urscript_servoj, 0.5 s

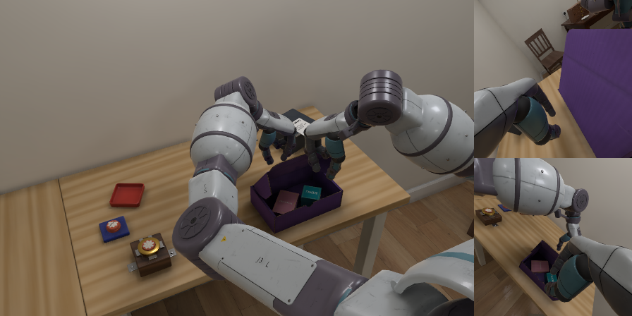R joints 68 24 -43 121 34 -105 43, 633 -10 1013, -8 -2 -100, 96 26 -9, 9, tips 22 37 153, 23 79 155, 9 54 93. L joints 86 17 -58 60 87 -76 -60, 847 -4 893, 0 1 -100, 1 100 1, 10, tips 21 -36 153, 23 -79 154, 9 -55 93. Torso joints 483. Base. Camera -22 488 1716, 71 -30 -64, -41 -91 -3
servoj([1.1793, 0.4231, -0.7572, 2.1196, 0.5995, -1.8411, 0.7458]) # right
rq_move(235) # right
set_thumb([0.022, 0.037, 0.153]) # right
set_index([0.023, 0.079, 0.155]) # right
set_middle([0.009, 0.054, 0.093]) # right
servoj([1.4946, 0.3049, -1.0061, 1.0420, 1.5179, -1.3232, -1.0429]) # left
rq_move(234) # left
set_thumb([0.021, -0.036, 0.153]) # left
set_index([0.023, -0.079, 0.154]) # left
set_middle([0.009, -0.055, 0.093]) # left
set_torso([0.483])
set_base([0.000, 0.000, 0.0000])

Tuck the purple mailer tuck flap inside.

servoj([1.2015, 0.4184, -0.7498, 2.0665, 0.6352, -1.8349, 0.7041]) # right
rq_move(252) # right
set_thumb([0.022, 0.043, 0.153]) # right
set_index([0.024, 0.073, 0.155]) # right
servoj([1.4603, 0.3552, -1.0290, 1.1443, 1.5108, -1.2782, -0.9763]) # left
rq_move(211) # left
set_thumb([0.022, -0.028, 0.153]) # left
set_index([0.022, -0.088, 0.154]) # left
set_base([0.000, 0.000, 0.0003])
